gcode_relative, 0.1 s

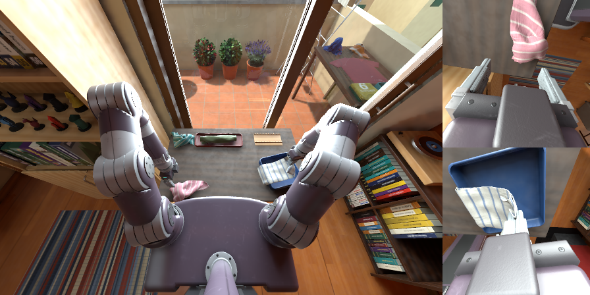R 398 -404 132, -1 1 -100, 24 -97 -1, 4. L 303 250 160, 1 0 -100, -100 0 -1, 94. Base. Head 0 57. Camera 12 -1 896, 54 0 -84, 0 -100 0

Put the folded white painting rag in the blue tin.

T1 G91 G1 X1.5 Y-4.1 Z-3.7 A0.0 B0.0 C0.0 S3.9
T2 G91 G1 X0.0 Y-0.3 Z0.1
